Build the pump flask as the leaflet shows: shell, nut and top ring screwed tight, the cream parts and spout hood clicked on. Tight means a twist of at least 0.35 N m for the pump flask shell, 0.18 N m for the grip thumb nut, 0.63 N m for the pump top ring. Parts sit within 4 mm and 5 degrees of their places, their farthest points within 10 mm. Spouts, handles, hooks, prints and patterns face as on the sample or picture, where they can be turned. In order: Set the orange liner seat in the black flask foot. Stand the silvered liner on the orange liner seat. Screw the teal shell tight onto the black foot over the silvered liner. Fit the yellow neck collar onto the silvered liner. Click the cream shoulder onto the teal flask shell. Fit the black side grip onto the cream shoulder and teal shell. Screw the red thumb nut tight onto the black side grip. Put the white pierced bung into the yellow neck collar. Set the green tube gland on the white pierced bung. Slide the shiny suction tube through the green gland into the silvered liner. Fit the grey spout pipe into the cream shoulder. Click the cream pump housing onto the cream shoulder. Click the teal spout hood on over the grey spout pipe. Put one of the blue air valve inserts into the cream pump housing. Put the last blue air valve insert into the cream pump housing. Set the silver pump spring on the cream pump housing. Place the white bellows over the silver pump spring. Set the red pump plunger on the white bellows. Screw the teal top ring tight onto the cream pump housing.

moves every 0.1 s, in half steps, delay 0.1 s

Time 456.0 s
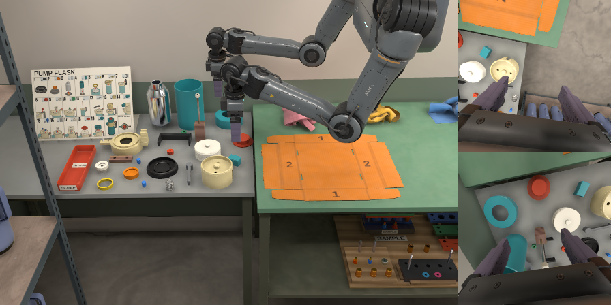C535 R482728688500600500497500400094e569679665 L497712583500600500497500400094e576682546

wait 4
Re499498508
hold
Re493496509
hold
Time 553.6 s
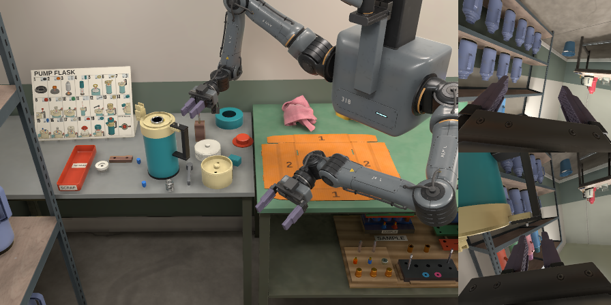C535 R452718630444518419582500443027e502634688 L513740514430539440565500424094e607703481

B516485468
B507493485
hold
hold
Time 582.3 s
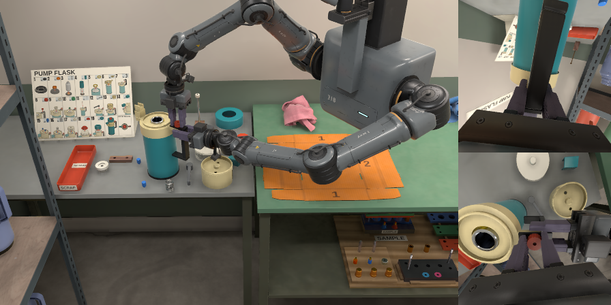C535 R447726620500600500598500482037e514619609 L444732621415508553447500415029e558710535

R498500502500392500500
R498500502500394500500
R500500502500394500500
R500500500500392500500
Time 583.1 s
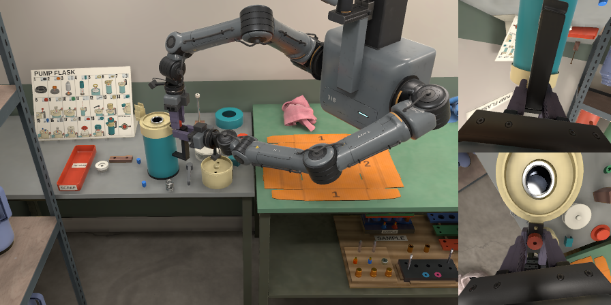C535 R446726620500600500509500600037e514630598 L444732621415508553447500415029e558710535

R500500502500394500500
R500500500500394500500
R500500500500392500500e498518488
R500498500500392500500e500502500
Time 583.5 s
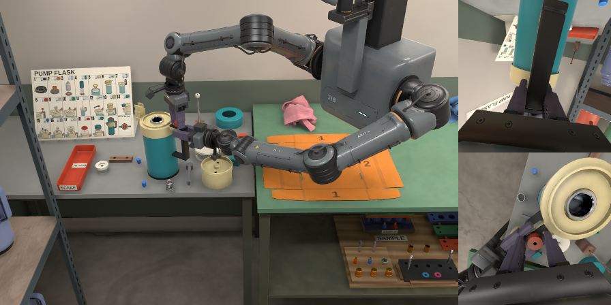C535 R447726620500600500432500574037e514634594 L444732621416508553447500415029e558710535

R500500500500392500500e500500502
R500500502500392500500e500498502
R500500500500394500500e498500500
R500500500500394500500e500498502
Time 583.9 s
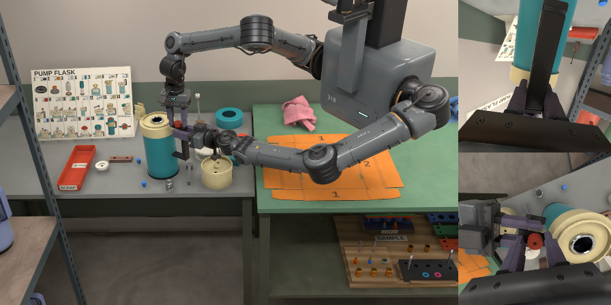C535 R447726620500600500400500500037e514634595 L444732621416508553447500415029e558710535

R500500500500392500500e500498502
R500500502500392500500e500498502
R498500502500394500500
R500500500500394500500e498502500
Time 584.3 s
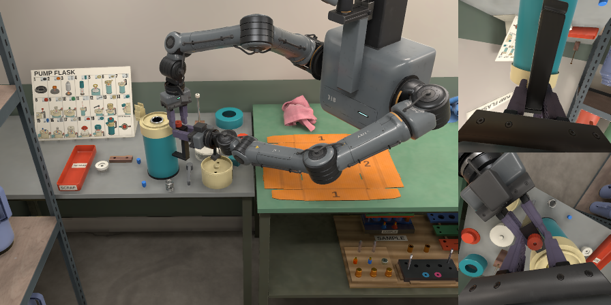C535 R446726620500600500432500426037e513634594 L444732621415508553447500415029e558710535

R500500498500392500500e502496500
R500498500500394500500e501494504
R500500500500398500500e500500500
R500500502500418500500
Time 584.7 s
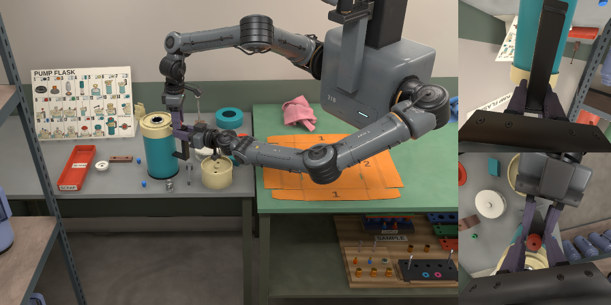C535 R447726620500600500507500400037e513634595 L444732621416508553447500415029e558710535

R500500502500440500500
R498500500500468500500
hold
hold
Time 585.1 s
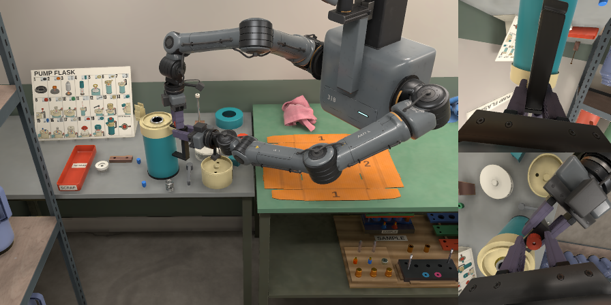C535 R446726620500600500534500406037e513636594 L444732621416508553447500415029e558710535

R500500502500500500500
hold
R500500500
R500500500502504500486
R500500500502526500500
R500500500500554500500e503484510
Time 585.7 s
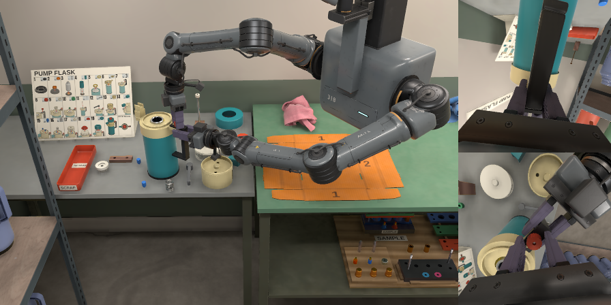C535 R446726620500600500531500405037e513636594 L444732621416508553447500415029e558710535

R500500500498580500500
R500498500500598500500
R500498500500606500500e504476515
R500500500500608500500
